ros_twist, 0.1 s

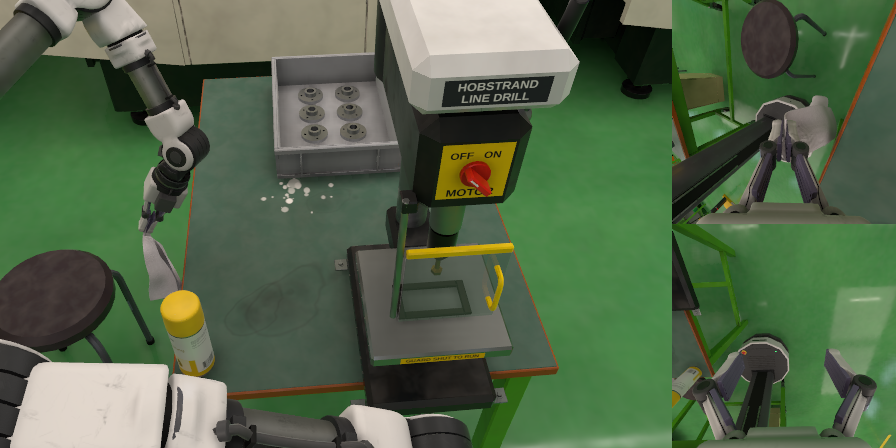R 681 -248 1046, 0 0 -100, 0 -100 0, 96. L 289 469 825, -50 0 -86, 86 10 -50, 2. Camera 592 -428 1732, 6 69 -72, 100 -9 0

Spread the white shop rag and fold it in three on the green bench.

right_twist: {linear: {x: -0.005, y: 0.001, z: 0.003}, angular: {x: 0.00, y: 0.00, z: 0.00}}
right_gripper: {position: 0.096}
left_twist: {linear: {x: 0.176, y: 0.016, z: -0.071}, angular: {x: 0.03, y: -0.59, z: 0.00}}
left_gripper: {position: 0.000}
